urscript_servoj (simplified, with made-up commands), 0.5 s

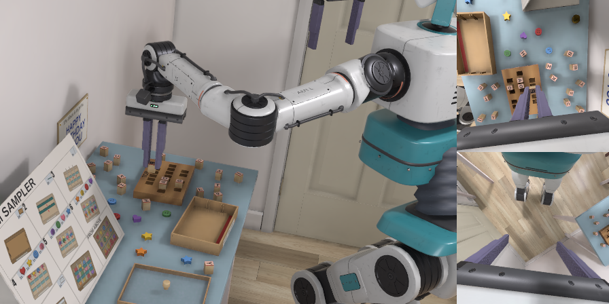R joints 123 9 -89 88 -57 97 -99, 372 20 294, 0 0 -100, 0 100 0, 128. L joints -38 81 43 95 83 -95 -45, 337 574 67, 0 0 -100, 69 72 0, 16. Torso joints 208. Base. Camera -838 1317 817, 69 -57 -45, -58 -80 12
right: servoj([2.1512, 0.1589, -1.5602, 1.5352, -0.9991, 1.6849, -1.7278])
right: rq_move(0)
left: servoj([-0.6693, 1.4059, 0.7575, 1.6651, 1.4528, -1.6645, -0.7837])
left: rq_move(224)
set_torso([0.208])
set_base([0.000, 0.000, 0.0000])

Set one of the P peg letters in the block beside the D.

left: servoj([-0.6776, 1.4026, 0.7254, 1.6632, 1.4466, -1.6222, -0.7817])
left: rq_move(255)
set_base([0.000, 0.000, 0.0001])
